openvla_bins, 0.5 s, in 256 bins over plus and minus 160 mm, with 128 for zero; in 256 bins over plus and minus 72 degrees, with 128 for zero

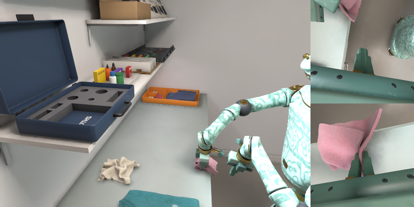R 265 345 1193, 6 83 56, -21 56 -80, 6. L 368 330 1030, -16 74 65, 95 30 -11, 0. Base. Camera 1606, 0 -92 -38

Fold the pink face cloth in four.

128 128 128 128 128 128 16 128 128 128 128 128 128 0 128 128 128
